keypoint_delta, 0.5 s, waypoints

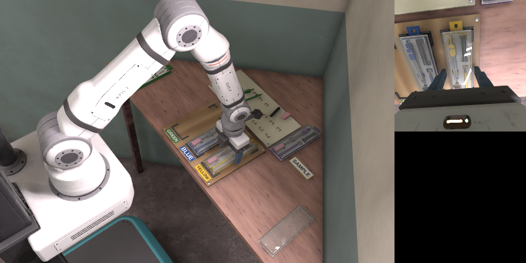R 104 1117 765, -1 100 0, 56 0 -83, 67. Base. Camera 1151, 0 80 61, 100 0 0

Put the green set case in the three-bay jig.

R500486500503500497498500504 B500500500
